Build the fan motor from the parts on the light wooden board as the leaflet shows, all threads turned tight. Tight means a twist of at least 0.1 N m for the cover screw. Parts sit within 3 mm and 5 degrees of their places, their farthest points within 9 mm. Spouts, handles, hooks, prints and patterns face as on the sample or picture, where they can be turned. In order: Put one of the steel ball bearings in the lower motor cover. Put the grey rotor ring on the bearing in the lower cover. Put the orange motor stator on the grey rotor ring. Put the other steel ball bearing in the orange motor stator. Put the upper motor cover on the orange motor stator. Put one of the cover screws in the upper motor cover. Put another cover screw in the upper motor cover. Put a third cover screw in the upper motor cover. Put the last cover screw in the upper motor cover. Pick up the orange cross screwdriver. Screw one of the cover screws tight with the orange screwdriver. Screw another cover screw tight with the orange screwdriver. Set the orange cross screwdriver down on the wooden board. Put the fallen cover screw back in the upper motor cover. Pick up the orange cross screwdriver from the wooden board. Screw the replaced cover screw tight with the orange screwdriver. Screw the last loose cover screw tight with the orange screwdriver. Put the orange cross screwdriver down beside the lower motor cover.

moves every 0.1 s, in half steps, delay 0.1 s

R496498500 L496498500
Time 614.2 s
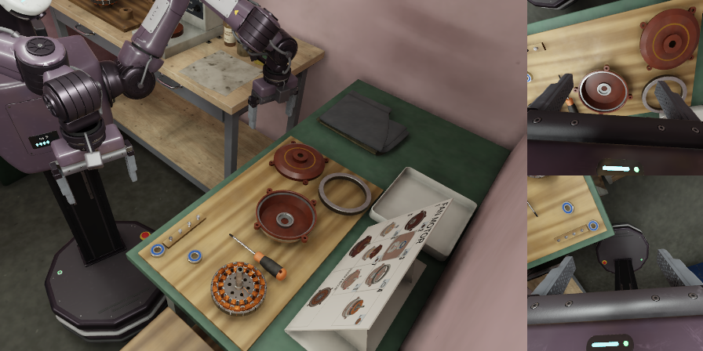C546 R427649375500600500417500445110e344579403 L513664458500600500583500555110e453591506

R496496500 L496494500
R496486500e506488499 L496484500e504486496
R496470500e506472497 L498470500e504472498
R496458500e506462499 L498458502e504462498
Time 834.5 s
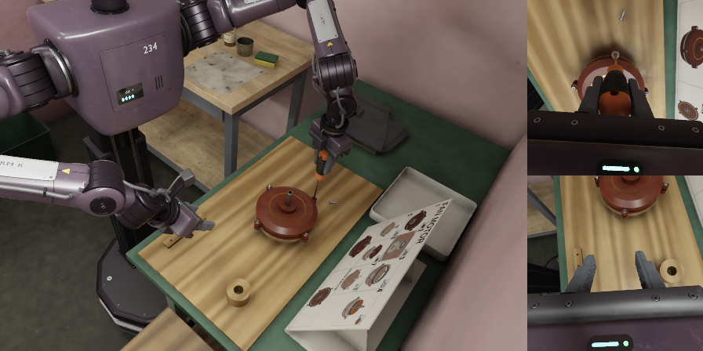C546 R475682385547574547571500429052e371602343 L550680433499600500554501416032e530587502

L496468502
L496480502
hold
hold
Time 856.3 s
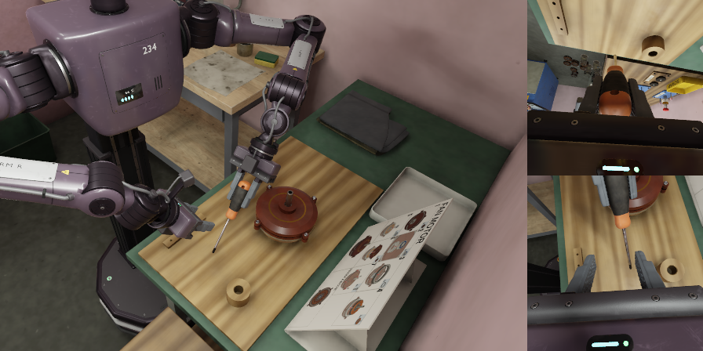C546 R475682385547574547570501429052e371602343 L496683401467578447587504451032e534625509

L594458549532426494500
R498500500500500498500 L595460551534424496500
L595464553534422500500e504456483
L593468558533420506500e500438480
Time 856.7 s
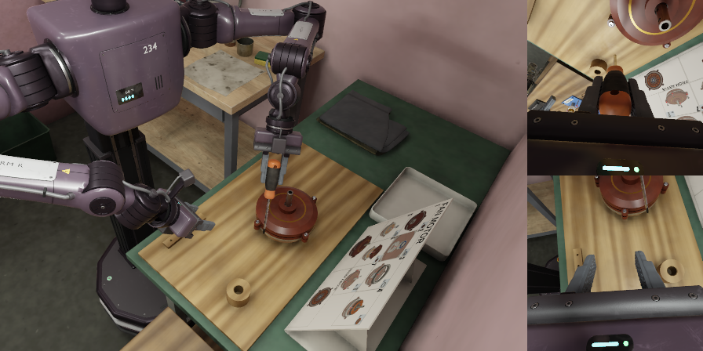C546 R475682385548574547571500429052e371602343 L519674413500592461599506515032e534615512

L593470560533420510500e500434480
L590472560532422512500e495428474
L583476557530426515500e487412473
L572480550526434515500e483418474
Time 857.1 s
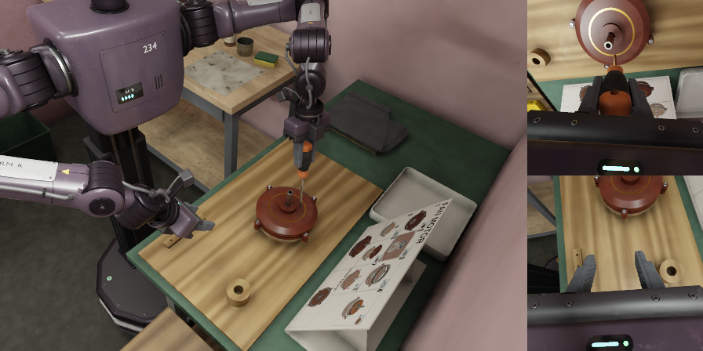C546 R475682385548574547571500429052e371602343 L537669425507598483577505564032e534603510

L559480541519444512500e485438472
L542486531515458508500e489458473
L527490521509472507500e491470477
L511494511504486504500
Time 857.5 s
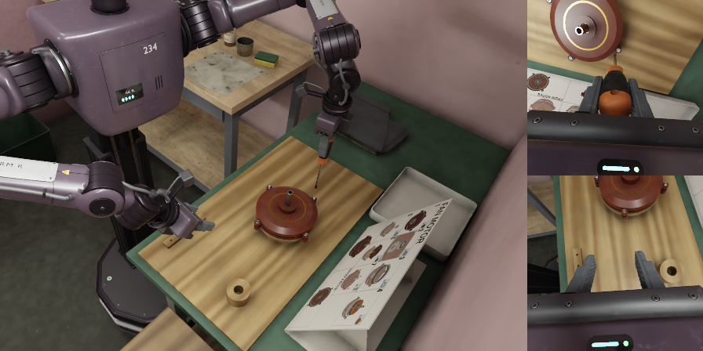C546 R475682385548574547571500429052e371602343 L550665433500600499545500589032e530588505

L502496504
hold
hold
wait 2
L496518500
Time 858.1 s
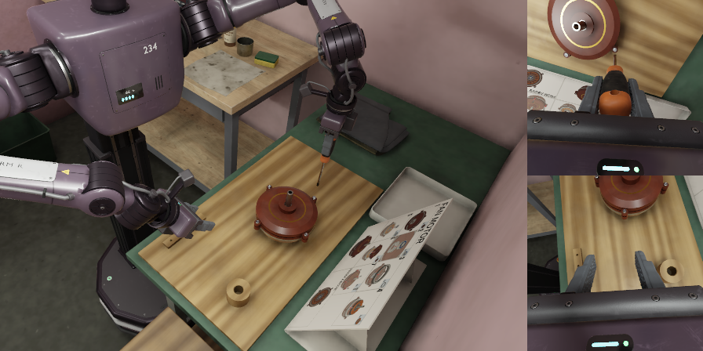C546 R475682385548574547571500429052e371602343 L550665434500600500543500590032e530587504

L496554500
L496566500
L498552500
L498530502
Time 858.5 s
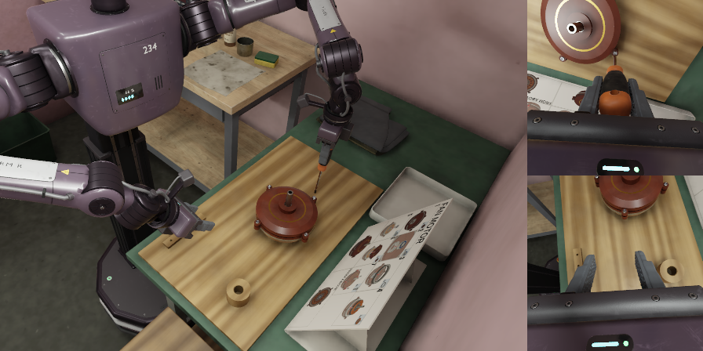C546 R475682385548574547571500429052e371602343 L550676433500600500543500590032e532592503

L496516502
L496512502500522500500
L498508502500560502500
L498508502500584502500
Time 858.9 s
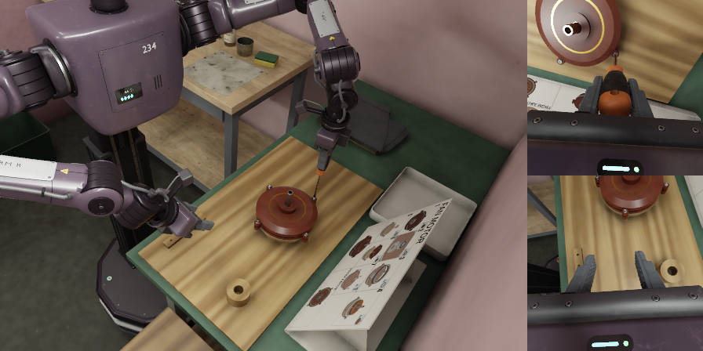C546 R474682385548574547571500429052e371602343 L550678433501600500555499584032e532592503

L498508502500592502500
L498506502500594502500
L496506502500594500500
L496506502500592500500
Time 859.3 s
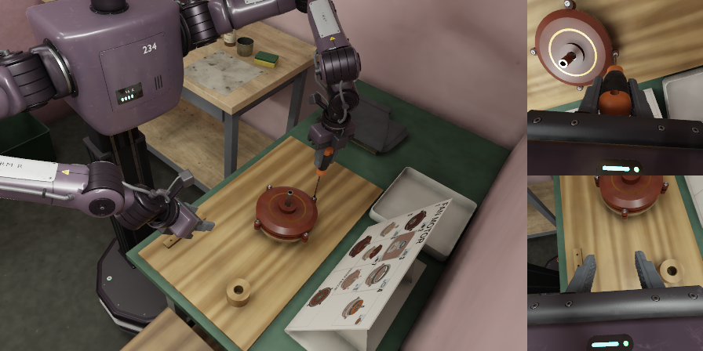C546 R475682385548574547571500429052e371602343 L550678433500600500596500529032e532591503

L499506506498592500500
L501506506498594502500
L498506502500594500500
L500506502500594500500
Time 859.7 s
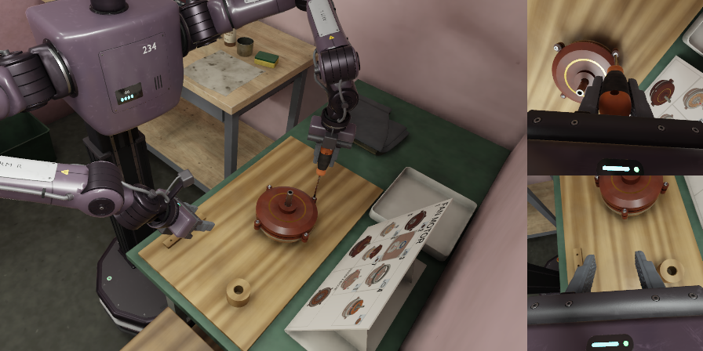C546 R474682385548574547571500429052e371602343 L550678434500600500592500460032e531590503

L500506502500594500500
L496506502500594498500
L498506504498594498500
L500506504498594500500
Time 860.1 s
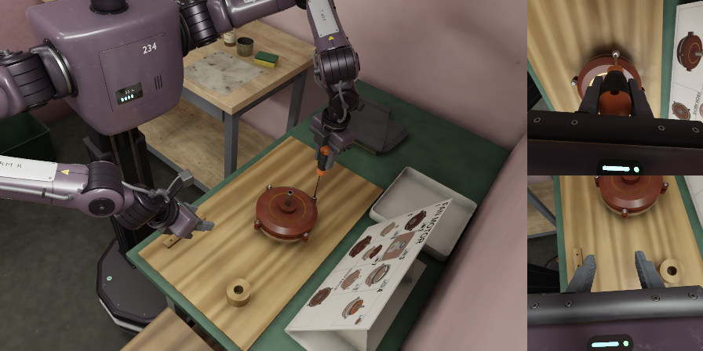C546 R474682385548574547571500429052e371602343 L549678434500600501543500410032e531589503

L500506500500594500500
L500506500500594500500
L500506502498594500500
L500506502498592500500
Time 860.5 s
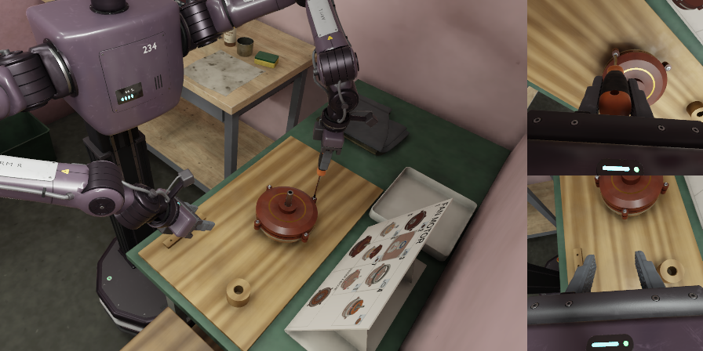C546 R474682385548574547571500429052e371602343 L550678434500600501474501403032e530587502

L500506500498594500500
L498506500498594500500
L498506500498594500500
L498506500498594500500
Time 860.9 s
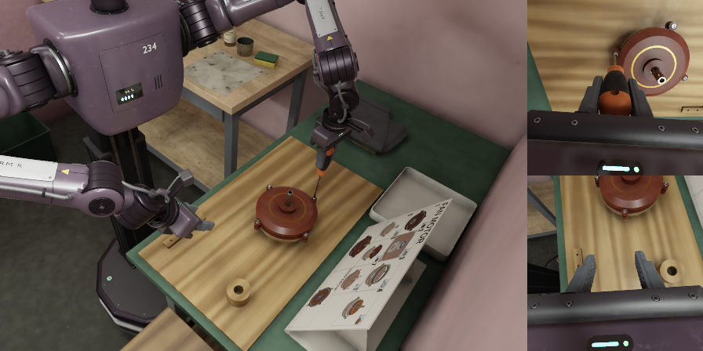C546 R474682385548574547571500429052e371602343 L550678434500600501423501436032e529585501

L496506500498594500500
L496506500498594500500
L498506500498594502500
L498508500498594502500
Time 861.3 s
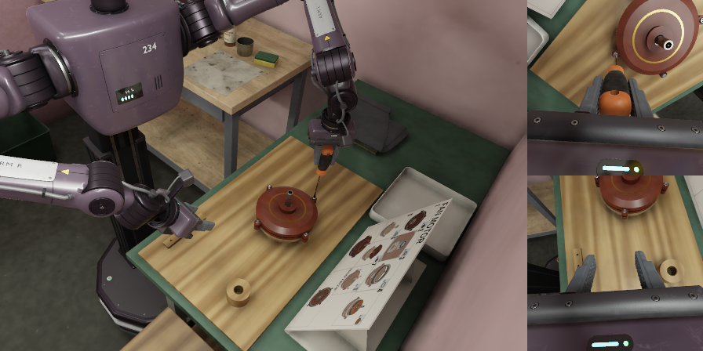C546 R474682385548574547571500429052e371602343 L550678434501600501401501511032e528582500

L498506502498594502500
L498506502498594502500
L498508502498592502500
L494506501500592500500
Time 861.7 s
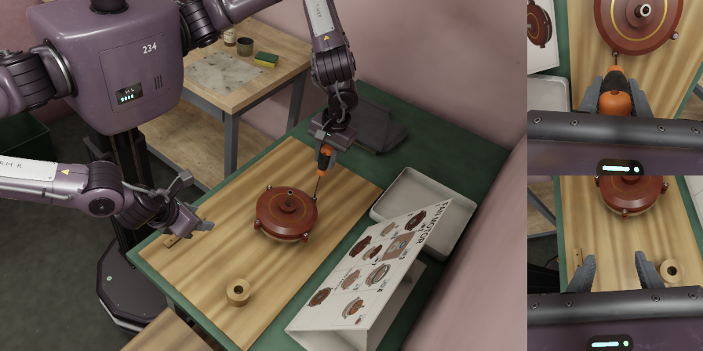C546 R474682385548574547571500429052e371602343 L550678434500600500426500567032e527580500

L496506500500566500500
L498506502498528502500
hold
hold
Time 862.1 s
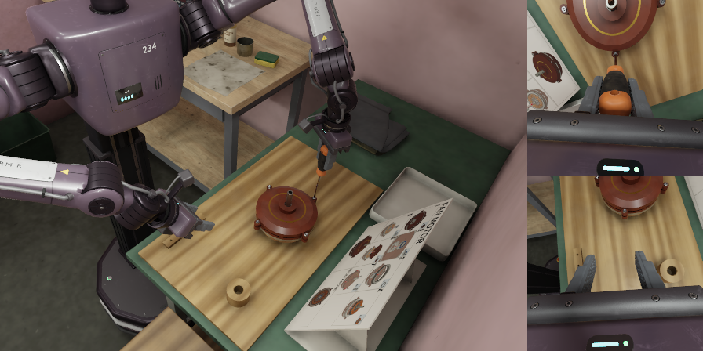C546 R474682385548574547571500429052e371602343 L550678433501600500464500593032e526578499

L498498504e506510499
L498490500500494500500e509516505
L498490500500456500500e519536510
L496492504500418500500e519538510
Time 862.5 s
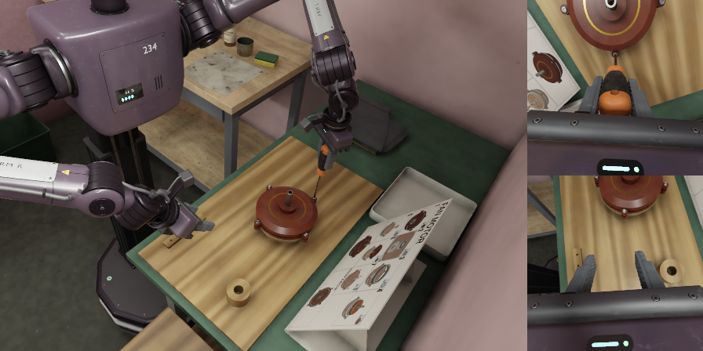C546 R475682385547574547571500429052e371602343 L550677433500600500458500591032e528582501

L496496504500400500500
L498498502500398500500
L498498500500398500500
L498498502500398500500
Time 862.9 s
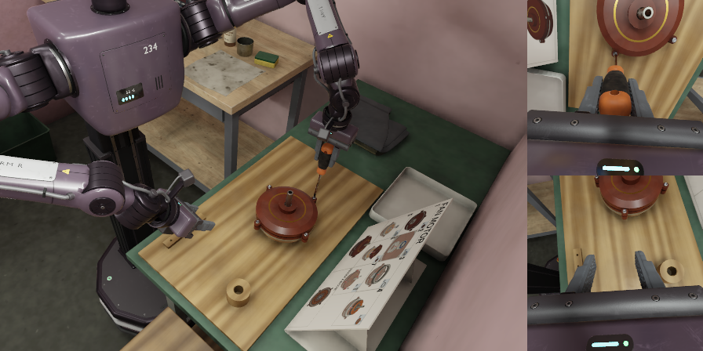C546 R475682385548574547571500429052e370602343 L550677434500600500407500537032e530588503

L496498502500398500500e502504498
L494498501500396498500
L494498501500396498500e504506496
L496498500500398500500
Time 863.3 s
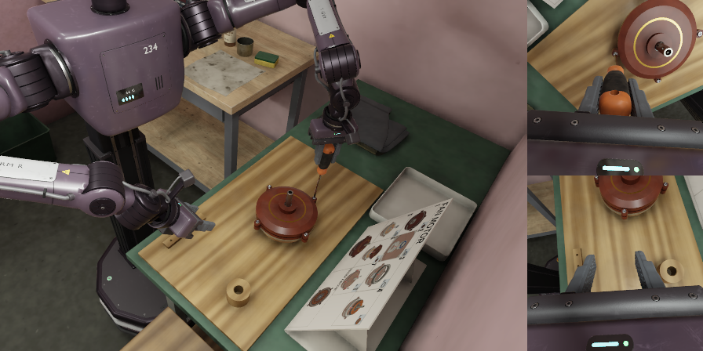C546 R475682385547574547571500429052e370602343 L550677434500600500405500469032e530589503

L496498500500398500500
L498498500500398500500
L498498502500398500500e504508496
L498498502500396500500e499496494
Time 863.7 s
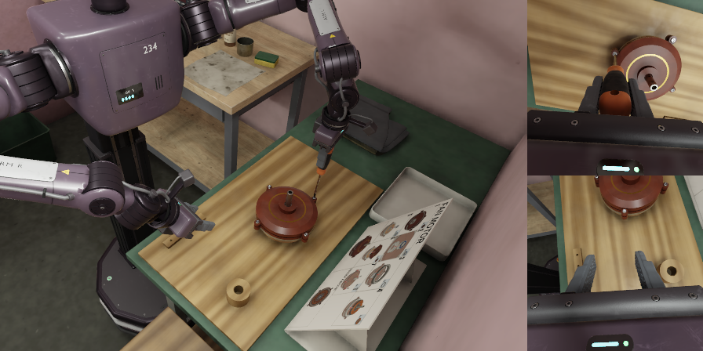C546 R475682385548574547571500429052e371602343 L550677434500600500455500411032e532592504

L498498500500396500500e497492492
L498498500500398500500
L498498502500398500500
L498498502500396500500e501500492
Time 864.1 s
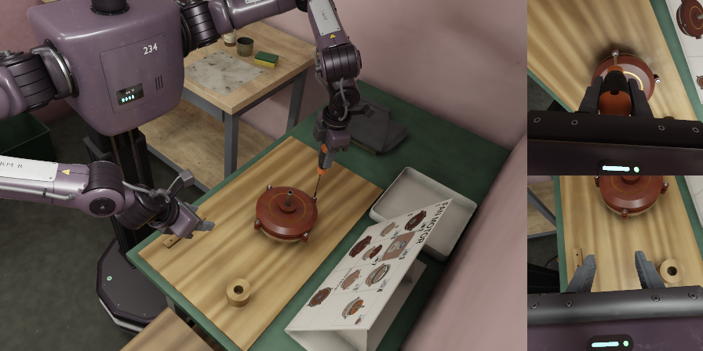C546 R475682385548574547571500429052e370602343 L550677434500600500532500405032e531592504

L498498500500396500500
L498498500500398500500e499490488
L496500500500398500500
L498498500500398500500
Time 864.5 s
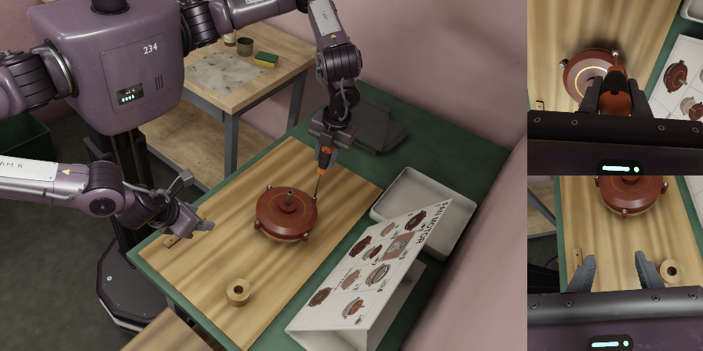C546 R475682385548574547571500429052e371602343 L550677434500600500594500465032e532591504

L498498502500396500500e499498490
L498500502500404500500e497488488
L498506500500442500500
L498514500500486500500
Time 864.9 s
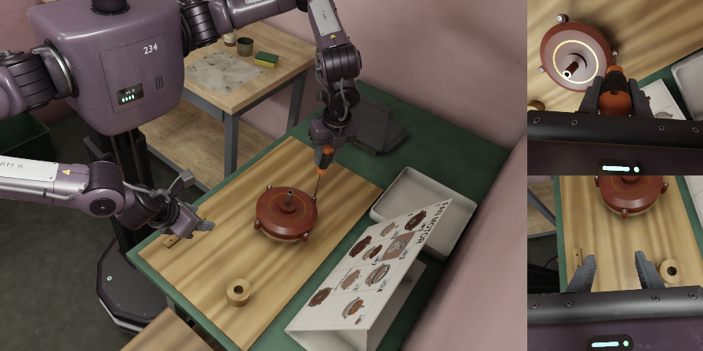C546 R475682385548574547571500429052e371602343 L550677433500600500593500536032e531591503

L498510500500540500500
L498508500500584500500
L498508500500602500500e495486493
L498508504498604500500e495488495
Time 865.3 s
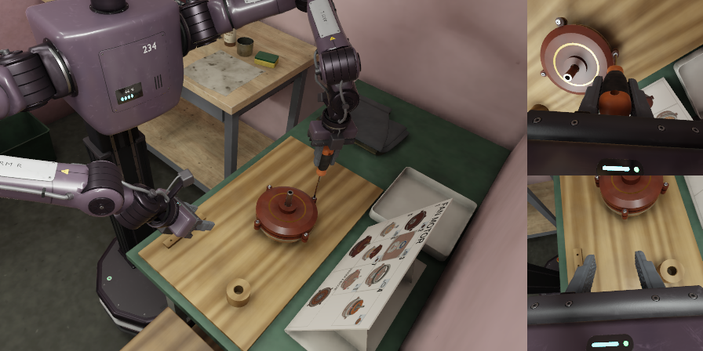C546 R474682385548574547571500429052e371602343 L550678433500600501600500499032e531590502

L498506504498604500500e500498498
L498506500500606500500
L498506500500606500500
L498506504498606500500e494488497
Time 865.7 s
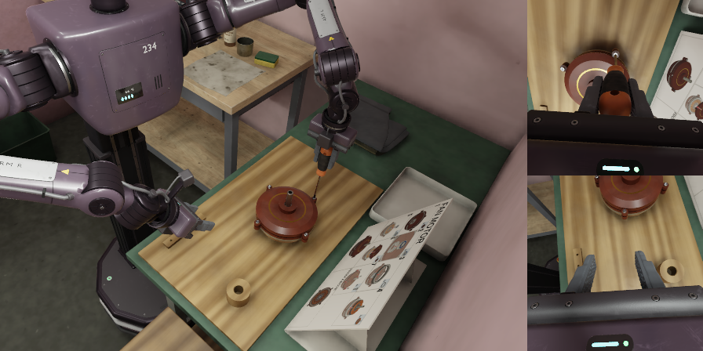C546 R475682385548574547571500429052e371602343 L550678433500600501569501428032e530588501

L498506502498606500500
L496506504498604498500e500502500
L498506502498604500500
L498506504498606500500
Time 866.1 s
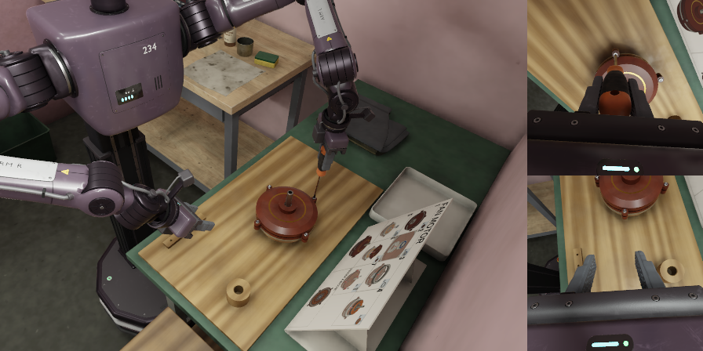C546 R474682385548574547571500429052e371602343 L550678434500600501498501400032e529586502

L498504504498606500500e502502498
L498504502498604500500e506512499
L498504500500604500500
L498504502498606500500
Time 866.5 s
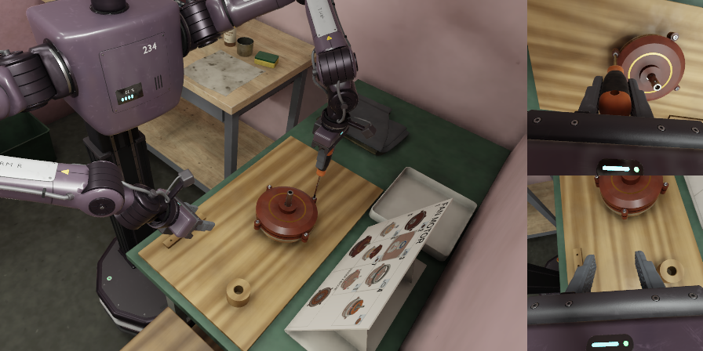C546 R475682385548574547571500429052e371602343 L550678434500600501427501431032e530586502

L498504502498606500500e504508500
L498504502498606500500
L500504500500604502500
L500504500500604502500e503506494
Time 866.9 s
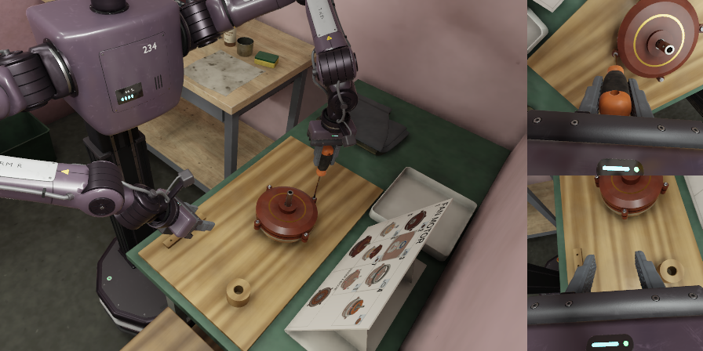C546 R475682385548574547571500429052e371602343 L550678434501600500400501494032e530586502

R498498500 L498504502498606500500
L498504502498606500500
L496504500500604500500e501504494
L498504500500598500500
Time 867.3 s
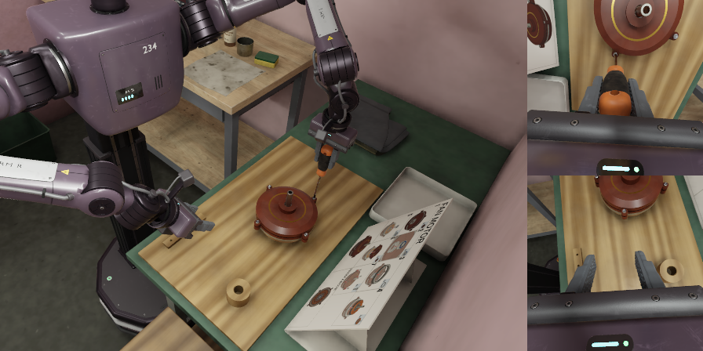C546 R474682385548574547571500429052e371602343 L550678434500600500433500574032e530586502

L500504500500562502500
hold
hold
hold
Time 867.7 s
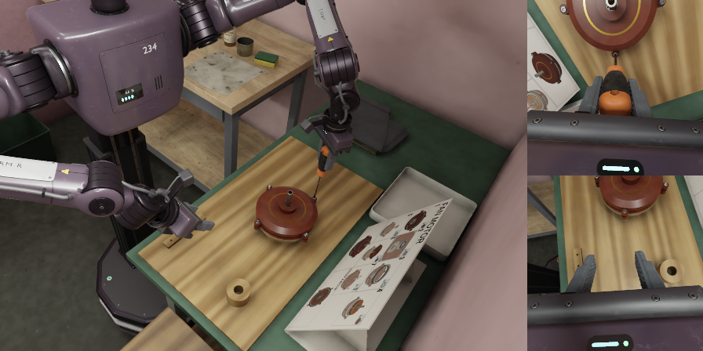C546 R474682385548574547571500429052e370602343 L550678433500600501463499593032e529586501

L498496504498502500500
L498490504498494500500
L498490502500458500500
L496494502500418500500
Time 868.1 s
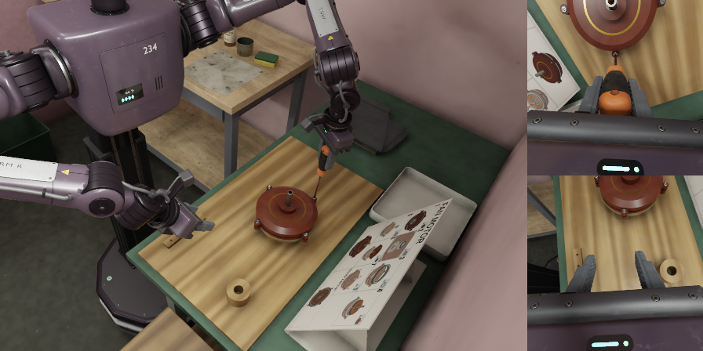C546 R475682385547574547571500429052e370602343 L551677434500600500457500591032e529586502

L496498504500400500500
L496498504500398500500
L496498502500398500500e505510491
L496498500500396500500
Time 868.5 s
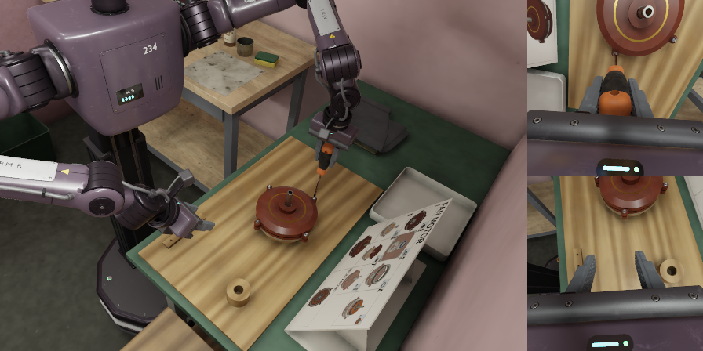C546 R475682385548574547571500429052e370602343 L550677434500600500407500537032e531590504

L494498501500398498500
L496498502500398500500
L496498500500398500500e503506492
L496498500500396500500e499494488
